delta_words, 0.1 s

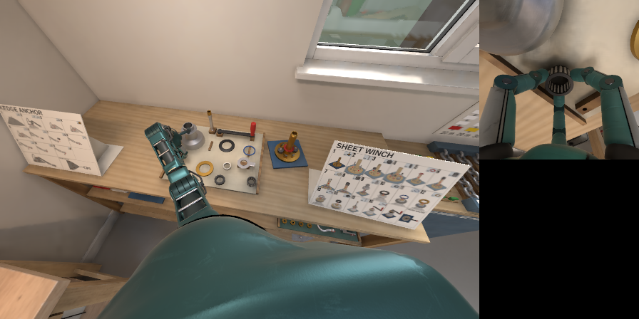R -314 667 486, 0 100 0, 11 0 -99, 37, tips 0 -27 152, 24 14 152, -23 13 153. Base. Camera 704, 0 83 56, 100 0 0

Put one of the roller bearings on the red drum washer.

R right 1 up 5 close 15t500507498i493496497m509494497 B500500500
